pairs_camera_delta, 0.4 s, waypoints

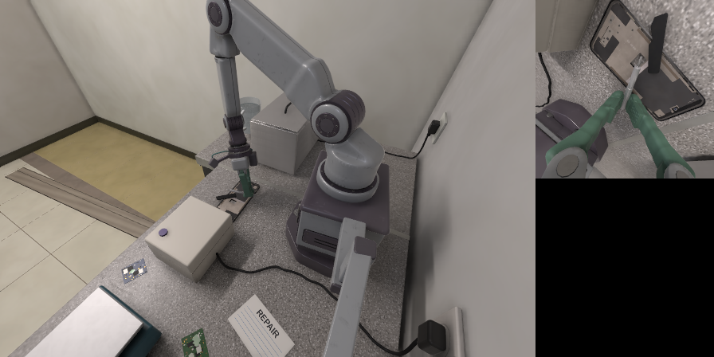R -60 40 697, 16 91 38, 2 -39 92, 6. Camera 551, 0 -73 -69

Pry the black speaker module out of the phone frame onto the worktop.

position x=-8 y=-25 z=+26 rotation rx=+4.5 ry=-16.4 rz=-17.4 grip=-6
